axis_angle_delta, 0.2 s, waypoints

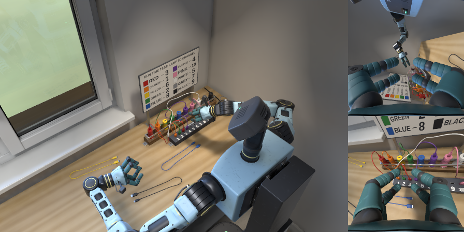R 518 -155 198, 76 26 -60, 17 -96 -21, 21, tips 19 -19 131, 19 19 131, -19 18 131, -19 -19 131. L 378 274 256, -26 -97 1, -17 4 -98, 23, tips 19 19 109, 19 -20 109, -19 -19 109, -19 20 109. Base. Camera -286 624 1294, 56 -44 -70, -64 -77 -2

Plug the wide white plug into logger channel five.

right position: 0.1 -1.0 -0.7; rotation: -0.77 -0.53 -0.37 13.6; gripper: 2.1; thumb: 0.0 0.1 0.0; index: 0.0 -0.1 0.0; middle: 0.0 0.0 0.0; ring: 0.0 0.0 0.0
left position: -0.1 0.0 0.0; rotation: 0.06 0.04 -1.00 0.2; gripper: 2.3; thumb: 0.0 0.1 0.0; index: 0.0 0.0 0.0; middle: 0.0 -0.1 0.0; ring: 0.0 0.0 0.0
base: 0.0 0.0 0.0
